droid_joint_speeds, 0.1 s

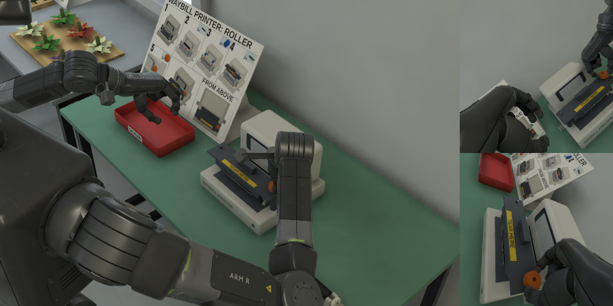R joints 37 35 -33 96 53 -73 -7, 515 -185 124, -1 -1 -100, 77 64 -1, 10, tips 16 29 124, 15 65 125, 7 43 69, -10 40 61, -21 40 56. L joints 42 42 -43 125 38 -65 36, 462 88 241, 25 -24 -94, -83 44 -34, 28, tips 15 -25 124, 23 -68 125, 7 -68 125, -10 -40 66, -21 -39 60. Torso joints 363. Base. Camera -304 -646 1052, 61 44 -66, 58 -81 -1

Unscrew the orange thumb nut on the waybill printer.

[0.58, -0.21, -0.22, -1.09, 1.25, -0.68, -2.53, 1.00, 0.000, 0.000, 0.000, 0.000, 0.000, 0.000, 0.000, 0.000, -0.012, 0.000, 0.000, 0.000, 0.000, 0.000, 0.000, 0.00, 0.00, 0.00, 0.00, 0.00, 0.00, 0.00, 0.71, 0.000, 0.000, 0.000, 0.000, 0.000, 0.000, 0.000, 0.000, 0.000, 0.000, 0.000, 0.000, 0.000, 0.000, 0.000, 0.000, 0.000, 0.000, 0.00]
